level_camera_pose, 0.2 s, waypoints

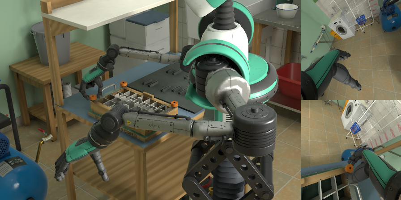R -277 936 1826, 1 100 1, -99 1 -11, 30, tips 14 24 124, 24 69 125, 6 70 125, -10 40 62, -21 39 57. L -201 764 1030, 0 100 0, 98 0 -22, 96, tips 15 12 123, 21 -106 124, 4 -106 125, -13 -107 122, -28 -104 102. Base. Camera 1833, -1 47 88, 100 3 0
R431734707501600501401501489030t500500500i500500500m500500500r500500500l500500500 L450691508500600500598500478096t500500500i500500500m500500500r500500500l500500500 B500500500

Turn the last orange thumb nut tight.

R431734707500600500438500422020t501505500i500495500m501496500r500500504l500500502
